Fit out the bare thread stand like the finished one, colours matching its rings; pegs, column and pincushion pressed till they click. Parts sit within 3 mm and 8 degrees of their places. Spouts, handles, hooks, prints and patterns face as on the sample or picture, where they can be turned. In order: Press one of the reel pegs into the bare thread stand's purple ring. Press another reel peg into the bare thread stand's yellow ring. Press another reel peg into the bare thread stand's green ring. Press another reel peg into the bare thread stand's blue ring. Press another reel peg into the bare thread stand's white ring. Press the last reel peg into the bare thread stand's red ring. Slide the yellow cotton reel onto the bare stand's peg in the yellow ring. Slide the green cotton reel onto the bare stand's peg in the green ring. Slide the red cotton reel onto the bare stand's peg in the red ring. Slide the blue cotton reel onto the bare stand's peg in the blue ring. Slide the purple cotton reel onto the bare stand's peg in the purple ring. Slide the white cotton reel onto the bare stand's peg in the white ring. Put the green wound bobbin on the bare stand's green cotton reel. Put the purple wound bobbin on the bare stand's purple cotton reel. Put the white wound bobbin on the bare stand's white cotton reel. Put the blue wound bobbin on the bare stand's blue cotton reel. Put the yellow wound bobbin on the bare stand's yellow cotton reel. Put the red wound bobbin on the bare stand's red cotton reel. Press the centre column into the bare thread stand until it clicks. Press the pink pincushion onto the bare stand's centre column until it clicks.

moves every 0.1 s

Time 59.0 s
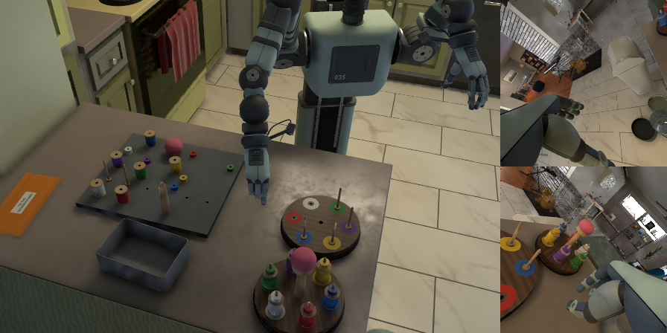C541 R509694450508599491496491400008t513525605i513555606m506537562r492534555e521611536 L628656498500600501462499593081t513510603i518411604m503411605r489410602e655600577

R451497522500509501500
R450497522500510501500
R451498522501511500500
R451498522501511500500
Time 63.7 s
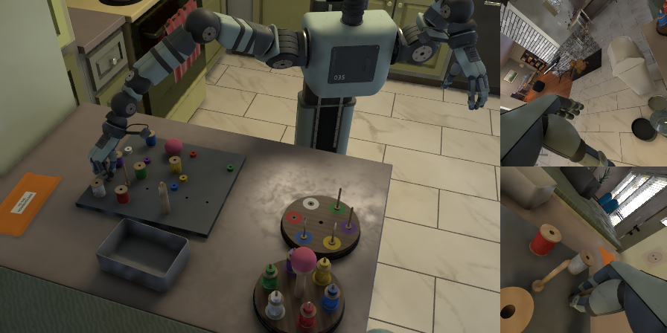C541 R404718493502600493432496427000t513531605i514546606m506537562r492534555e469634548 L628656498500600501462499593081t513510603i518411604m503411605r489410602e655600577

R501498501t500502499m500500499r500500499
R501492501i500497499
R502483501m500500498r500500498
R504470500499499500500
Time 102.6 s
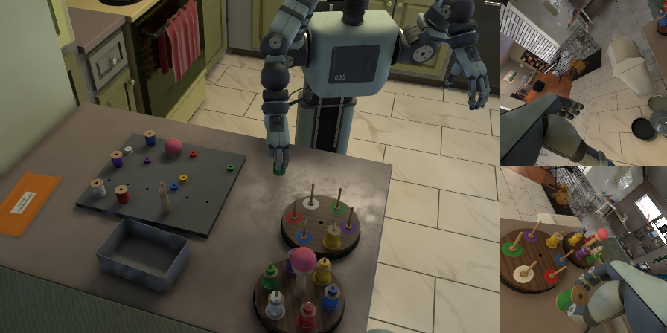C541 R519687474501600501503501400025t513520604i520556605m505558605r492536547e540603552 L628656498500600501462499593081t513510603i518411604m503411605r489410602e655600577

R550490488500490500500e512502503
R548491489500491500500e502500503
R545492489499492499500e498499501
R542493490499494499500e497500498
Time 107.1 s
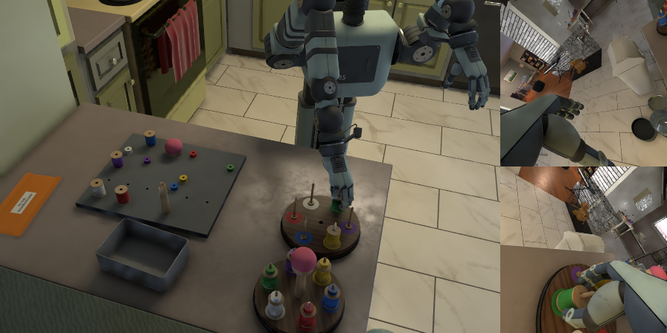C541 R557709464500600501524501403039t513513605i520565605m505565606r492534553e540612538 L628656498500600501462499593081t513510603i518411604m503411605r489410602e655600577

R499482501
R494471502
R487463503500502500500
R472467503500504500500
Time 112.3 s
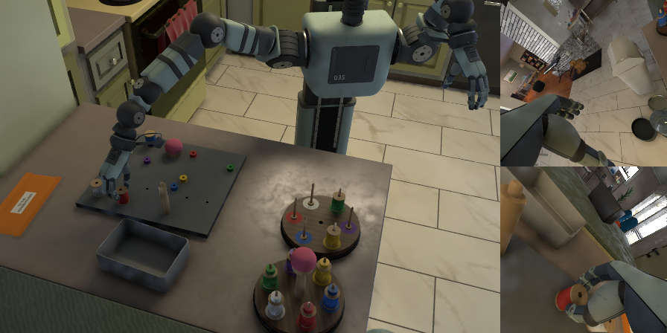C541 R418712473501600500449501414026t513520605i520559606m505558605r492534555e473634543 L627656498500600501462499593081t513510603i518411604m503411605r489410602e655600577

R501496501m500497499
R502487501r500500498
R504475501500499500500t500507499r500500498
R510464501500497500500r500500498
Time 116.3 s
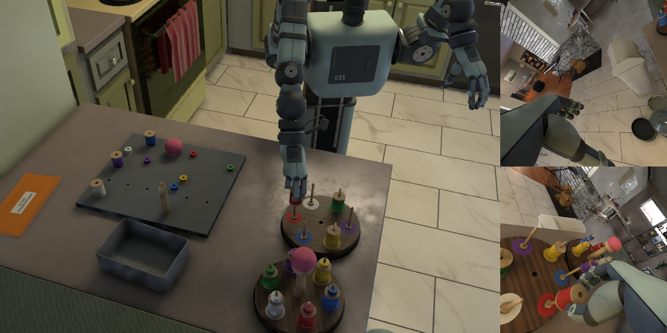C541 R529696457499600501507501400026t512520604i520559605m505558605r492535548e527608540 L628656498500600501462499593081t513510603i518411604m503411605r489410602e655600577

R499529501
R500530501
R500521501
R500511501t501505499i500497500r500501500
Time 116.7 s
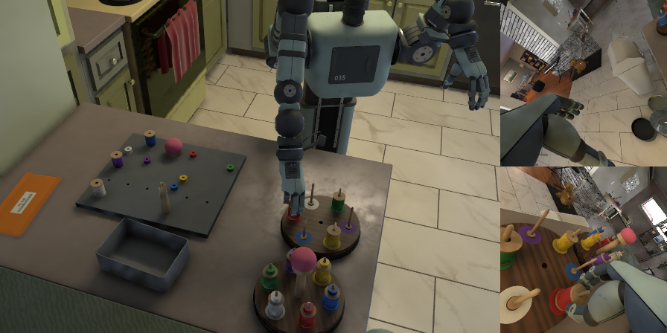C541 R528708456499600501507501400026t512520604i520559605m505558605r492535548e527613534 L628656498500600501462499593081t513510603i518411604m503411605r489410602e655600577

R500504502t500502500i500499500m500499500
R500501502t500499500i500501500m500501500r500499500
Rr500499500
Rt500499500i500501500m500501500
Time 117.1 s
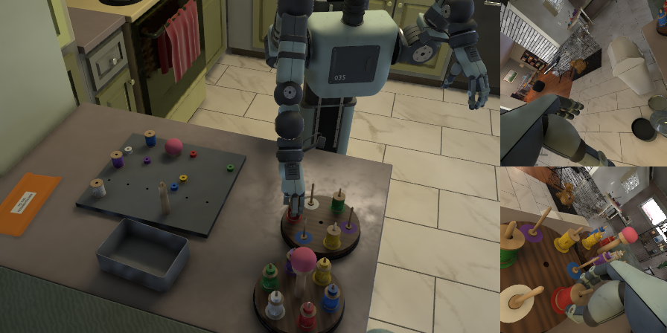C541 R528709457499600501507501400028t512519605i520560605m505559605r492535548e527613534 L628656498500600501462499593081t513510603i518411604m503411605r489410602e655600578

Rt500499500i500501500m500501500
Rt500497500i500503500m500503500
Rt500495500i500505500m500506500r500500502
Rr500499505
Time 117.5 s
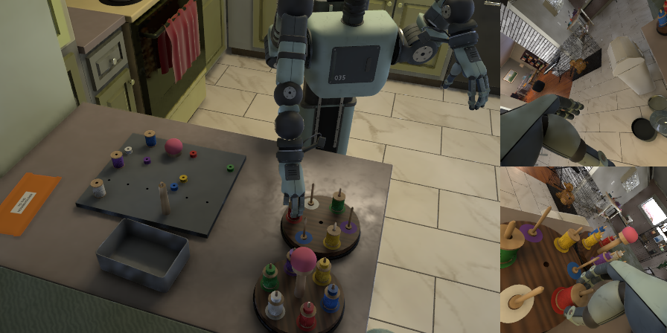C541 R528709457499600501507501400034t512516605i520563605m505562606r492535548e527613534 L628656498500600501462499593081t513510603i518411604m503411605r489410602e655600577

hold
Rt501500500i500499500m500499500r500499505
R500493501t501498500i500502500m500502500r500500503
R500483501
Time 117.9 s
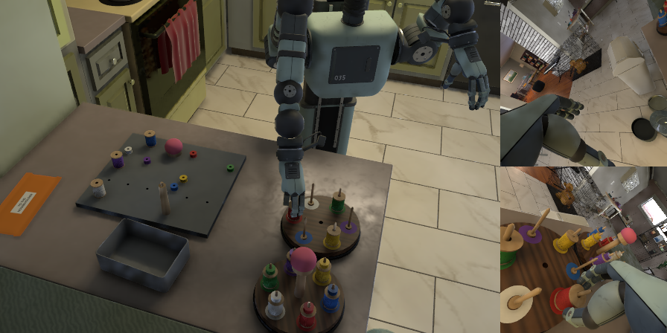C541 R528707457499600501507501400039t513513605i520566605m505565606r492534554e527613534 L628656498500600501462499593081t513510603i518411604m503411605r489410602e655600577

R498470503500501500500t500498500r500500501
R494460506500502500500r500500501
R483464515500504500500
R469476525500506500500
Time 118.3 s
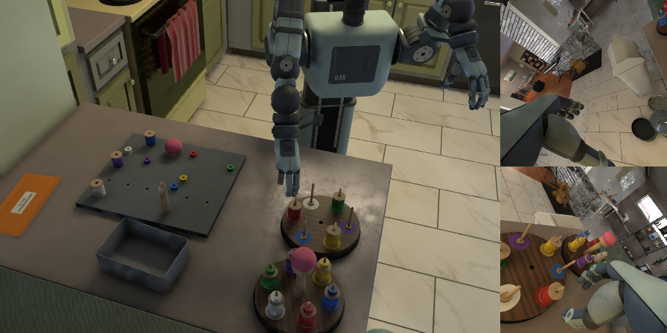C541 R525694460499600501504501400042t513512605i520567605m505567606r492534555e526606543 L628656498500600501462499593081t513510603i518411604m503411605r489410602e655600578

R460486531500507500500
R458494532500508500500
R458497532500510500500
R459498532500510500500
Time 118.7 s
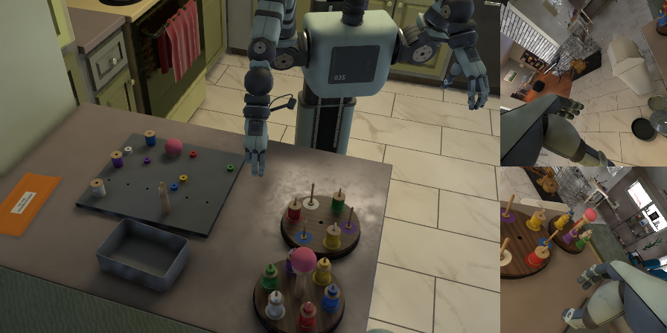C541 R504690475499600501489500401042t513512605i520567605m505567606r492534555e519600555 L628656498500600501462499593081t513510603i518411604m503411605r489410602e655600577

R460499532500510500500
R460501533500511500500e495495513
R459502533500511500500e507497505
R459502532500511500500e512499498
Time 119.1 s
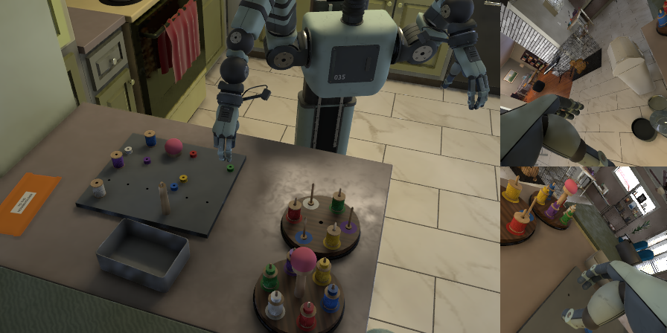C541 R486691489500600500473500404042t513512605i520567605m505567606r492534555e517598561 L628656498500600501462499593081t513510603i518411604m503411605r489410602e655600577

R460503531500511500500e510502492
R460504532500511500500e507504488
R460504532500511500500e502505485
R459505532500511500500e497507482
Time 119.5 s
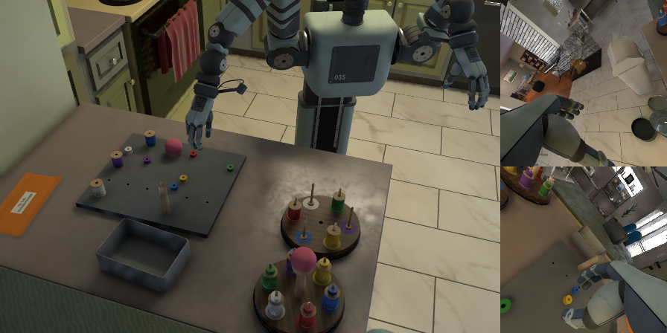C541 R470692501500600500459500409042t513512605i520567605m505567606r492534555e519599557 L628656498500600501462499593081t513510603i518411604m503411605r489410602e655600577

R459506533500511500500e492510480
R459506533500511500500e487512479
R459507532500511500500e479510486
R460508532500510500500e471506498
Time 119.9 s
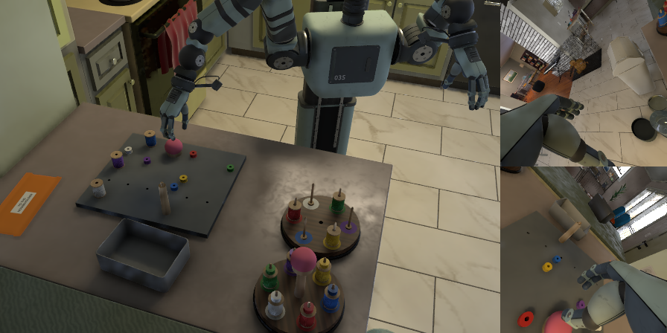C541 R449696516501600500442501418042t513512605i520567605m505567606r492534555e513604550 L628656498500600501462499593081t513510603i518411604m503411605r489410602e655600577

R460509533500509500500
R460510533500509500500e468510498
R464511529500508500500e471514494
R470511524501506501500
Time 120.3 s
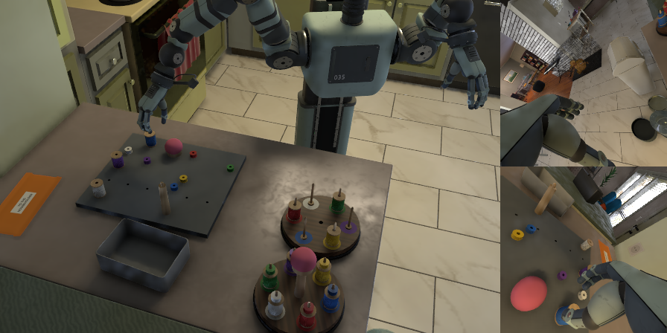C541 R434700528502600500433501425042t513512605i520567605m505567606r492534555e498608550 L627656498500600500462499593081t513510603i518411604m503411605r489410602e655600577

R479511518500504501500
R487510512500503500500
R494505507
R499501503
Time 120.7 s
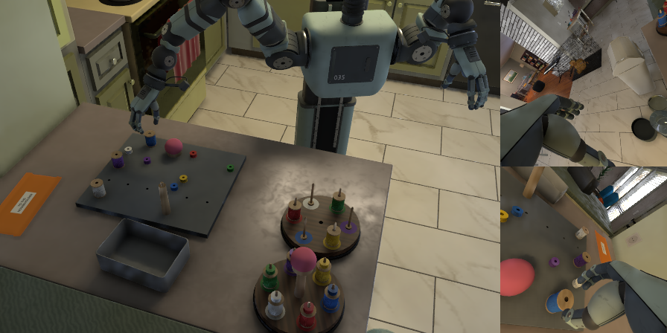C541 R427705533502600500430501429042t513512605i520567605m505567606r492534555e491611551 L627656498500600501462499593081t513510603i518411604m503411605r489410602e655600577

hold
hold
hold
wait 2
R503499501
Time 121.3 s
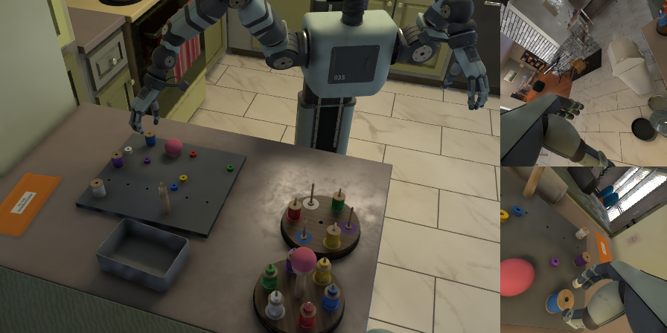C541 R427705533502600500430501429042t513512605i520567605m505567606r492534555e491611551 L627656498500600501462499593081t513510603i518411604m503411605r489410602e655600577

hold
hold
hold
R499510501
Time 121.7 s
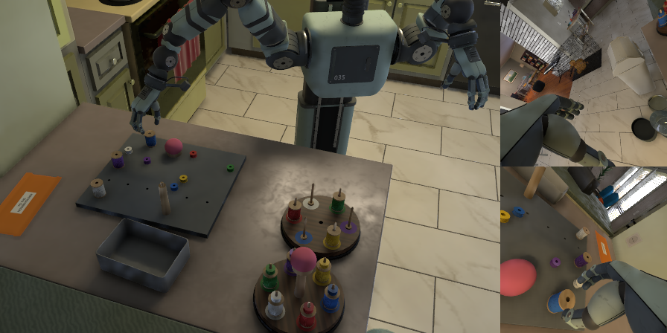C541 R428705533502600500430501429042t513512605i520567605m505567606r492534555e491611551 L628656498500600501462499593081t513510603i518411604m503411605r489410602e655600577

R499520501499500501500t500502500i500498500m500498500
R499519501t500503500
R500511501t500508499i499496500m500496499r500500498
R501504501t500501500i500499500m500499500r499500500
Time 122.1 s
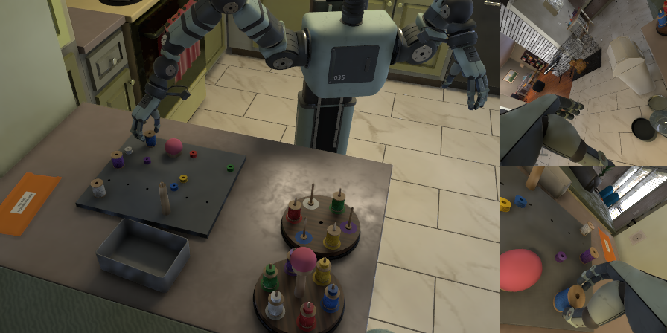C541 R427712533501600499430500429037t513515604i520565605m505565605r492534555e487614550 L627656498500600501462499593081t513510603i518411604m503411605r489410602e655600577

Ri500499500r500500501
Rr500500501
Rt500501500i500498500m500498500
Rt500505500i500495500m500495500
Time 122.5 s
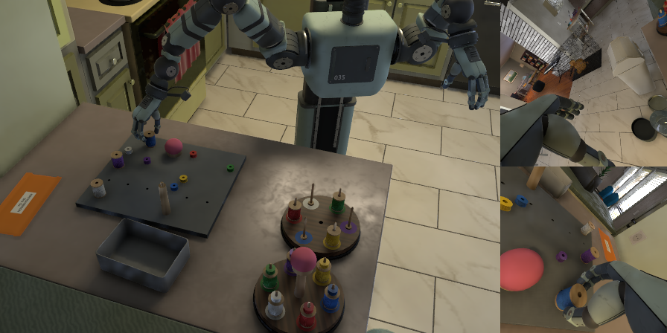C541 R427713533501600499430500429035t513515605i520563605m505564605r492534556e486614550 L628656498500600501462499593081t513510603i518411604m503411605r489410602e655600577

Ri500495500m500495500
Rt500505500i500495500m500495500
Rt500504500i500495500m500495500
Rt500499500i500499500m500495500
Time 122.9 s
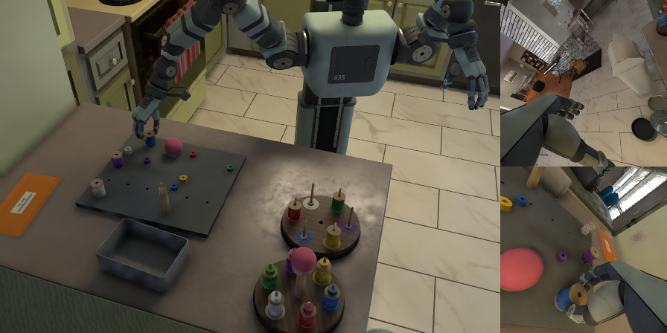C541 R427713533501600499430500429027t513519605i520559606m505558606r492534555e486614550 L628656498500600501462499593081t513510603i518411604m503411605r489410602e655600577

Rt500502499i500498499m500499499
Rt500508498i499497499m500498499r500500499
Rt501513497i499495499m500497498r500500497
Rt501513497i499494499m500495498
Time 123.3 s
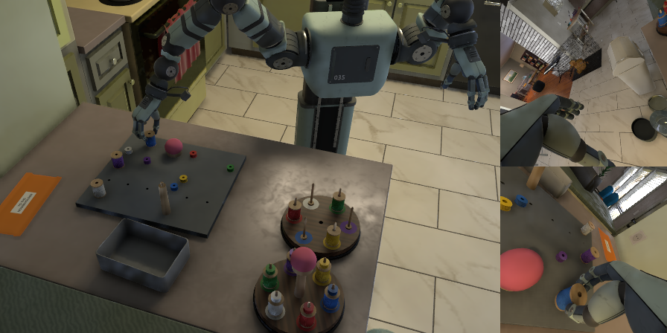C541 R427713533501600499430500429025t513520604i520559605m505558605r492534554e486614550 L627656498500600501462499593081t513510603i518411604m503411605r489410602e655600577

R501497501
R502489501500499500500t501511498r500500498
R505479498500498500500r500500498
R513470491500497500500r500500498
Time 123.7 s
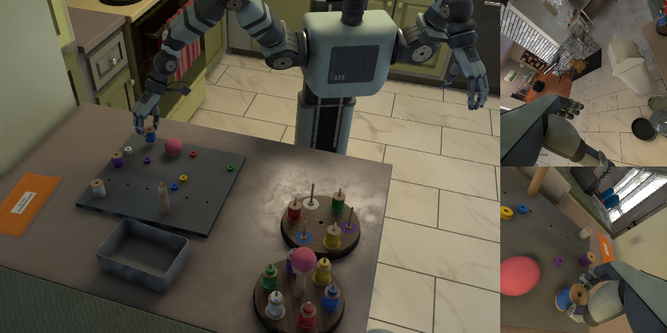C541 R428707532501600499431500427025t513520604i520558605m505557605r492534551e489612551 L627656498500600501462499593081t513510603i518411604m503411605r489410602e655600577

R522465483500495500500
R529466476500494500500r500500498
R533471472500493500500
R536476469500492500500
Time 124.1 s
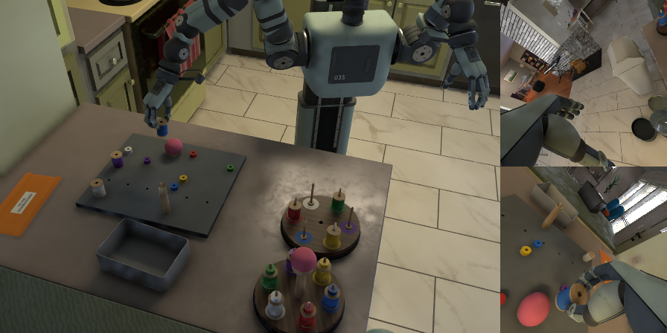C541 R441693520501600500439500421025t513520604i520558605m505557605r492534549e505605549 L628656498500600501462499593081t513510603i518411604m503411605r489410602e655600577

R537480469500492500500r500501498
R537482469500491500500
R538483468500490500500
R539485468500490500500
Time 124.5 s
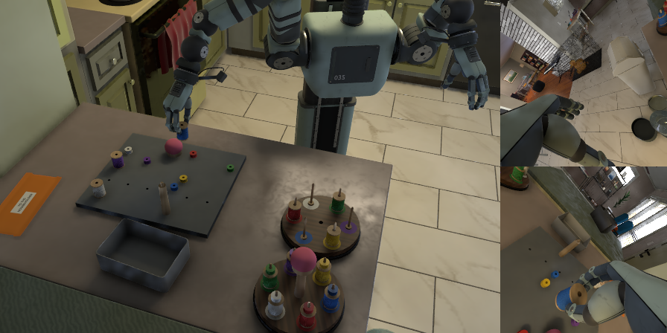C541 R458685506500600500451500413025t513520604i520558605m505557605r492535548e521603548 L628656498500600501462499593081t513510603i518411604m503411605r489410602e655600577

R539486468499491500500r500501499
R539487467499490499500e526504495
R539488467500490499500e523505494
R538490467500490500500
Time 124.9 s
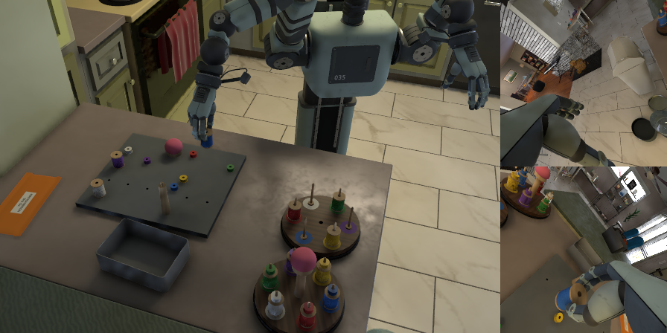C541 R475680491501600500464501407025t513520604i520558605m505557605r492536547e533605546 L628656498500600501462499593081t513510603i518411604m503411605r489410602e655600577

R538491467500490500500
R539491468500490500500
R539492467499490500500
R539493467499490500500
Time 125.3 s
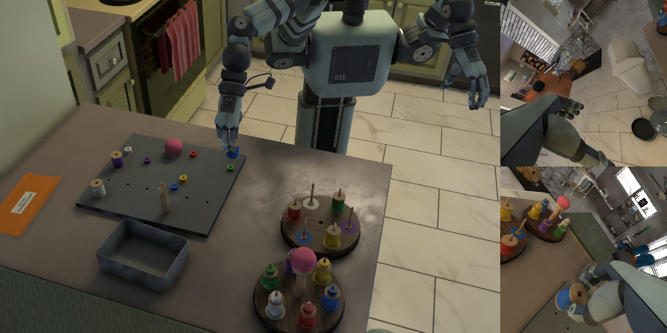C541 R492677476500600500479500402025t513520604i520558605m505557605r492536547e540607545 L628656498500600501462499593081t513510603i518411604m503411605r489410602e655600577

R539494467500490499500
R539496467500490499500
R539497466500491500500
R539498466500491500500
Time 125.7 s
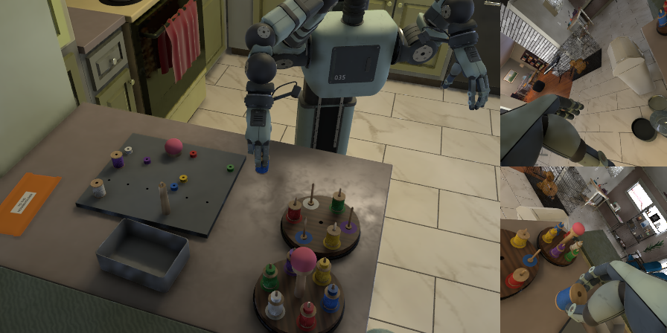C541 R510675460500600501494501400025t513520604i520558605m505557605r492536547e543610542 L628656498500600501462499593081t513510603i518411604m503411605r489410602e655600577

R539499467499491500500
R537501470499493500500
R534503472500494500500
R528505476500495500500
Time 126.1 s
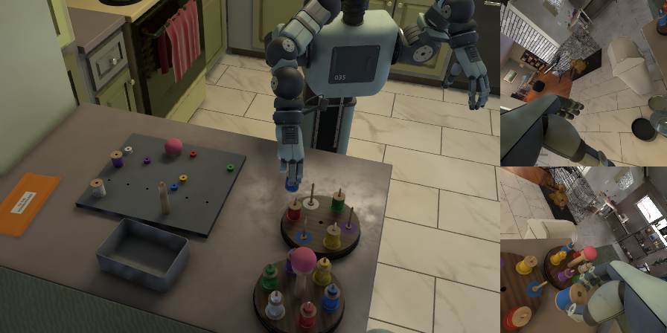C541 R526676447500600501504501400025t513520604i520558605m505557605r492536547e544615536 L628656498500600501462499593081t513510603i518411604m503411605r489410602e655600577

R523507480499496499500
R517509486499497499500
R512511491500497500500
R507512495
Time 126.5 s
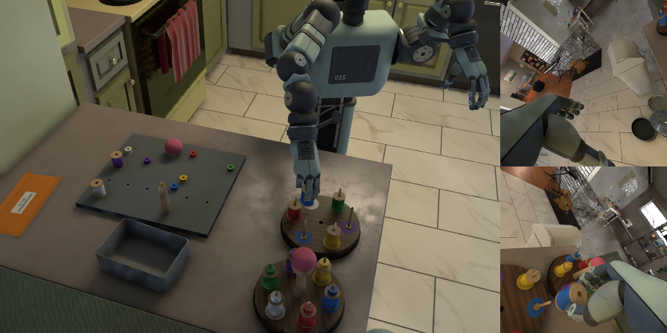C541 R533681440500600501509501400025t513520604i520558605m505557605r492536547e544619531 L628656498500600501462499593081t513510603i518411604m503411605r489410602e655600577

R503512498
R501507501
R500502502499500500500
hold
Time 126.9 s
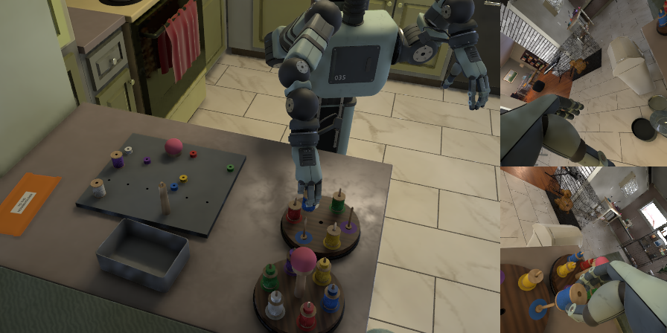C541 R533684440500600501509501400025t513520604i520558605m505557605r492536547e544621530 L628656498500600501462499593081t513510603i518411604m503411605r489410602e655600578

hold
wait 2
R499499501
R498499501
hold
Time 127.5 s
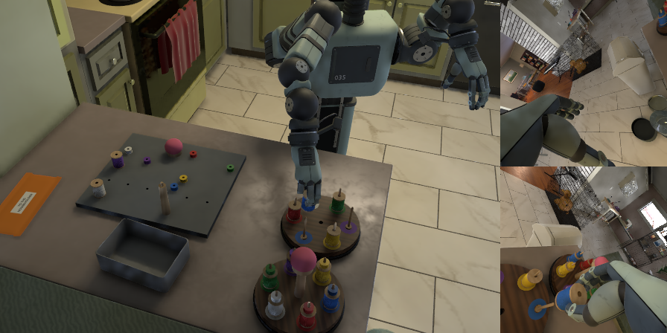C541 R533684440500600501509501400025t513520604i520558605m505557605r492536547e544621530 L628656498500600501462499593081t513510603i518411604m503411605r489410602e655600577

hold
hold
R499508501500500498500e500506495
R497516501500500497500
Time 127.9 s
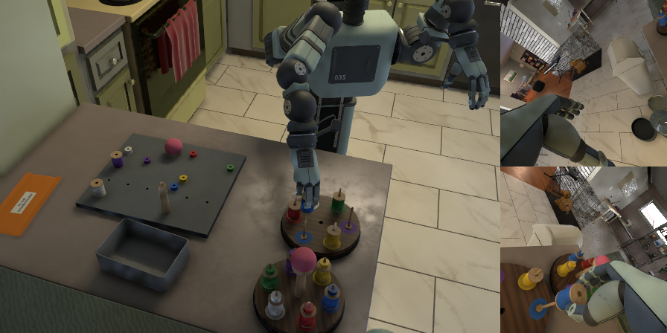C541 R533686440502600501509500400025t513520604i520558605m505557605r492536547e544622529 L628656498500600501462499593081t513510603i518411604m503411605r489410602e655600577

R498517501
R499514501499500499500
R500512502
R500511502
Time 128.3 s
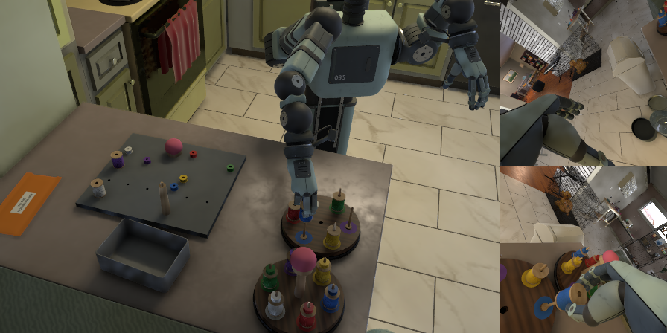C541 R532693440503600500509500400025t513520604i520558605m505557605r492536547e545624527 L628656498500600501462499593081t513510603i518411604m503411605r489410602e655600577

R500517502e497505495
R499525501e492505494
R499530500e492508492
R500530501
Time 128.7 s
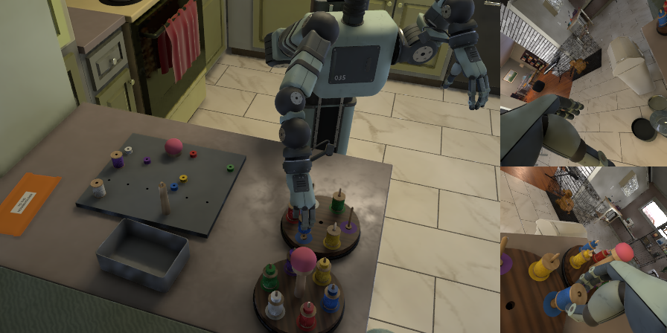C541 R532704440503600500509500400025t513520604i520558605m505557605r492536547e543626525 L628656498500600501462499593081t513510603i518411604m503411605r489410602e655600578

R500521501
R500511502t501508498i500495499m500497499
R500504501t500503500i500498500m500499500
Rt500499500i500501500m500501500
